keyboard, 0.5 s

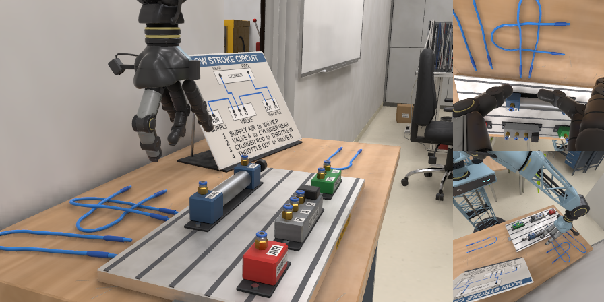R -107 188 791, 0 100 3, 34 -3 94, 46, tips 0 -43 169, 30 125 157, 0 27 160, -30 125 157. Base. Camera 319, 0 24 97, 100 0 0

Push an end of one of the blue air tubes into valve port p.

> a16 f79 s7 i1 e1 l2 x15 thumb 0 10 -4
